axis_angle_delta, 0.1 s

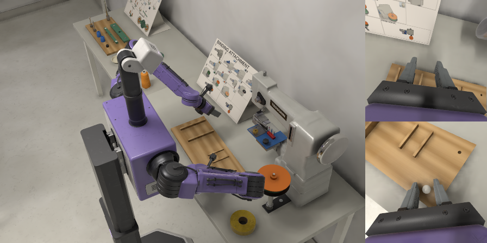R 350 21 34, 44 42 -79, 69 -72 0, 36. L 515 291 156, 64 6 -76, 10 -99 0, 45. Base. Camera -204 -1096 1627, 26 67 -70, 91 -42 -6

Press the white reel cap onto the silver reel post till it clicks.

right position: 0.0 0.0 0.0; gripper: 0.0
left position: 0.0 0.0 0.0
base: 0.0 0.0 0.0
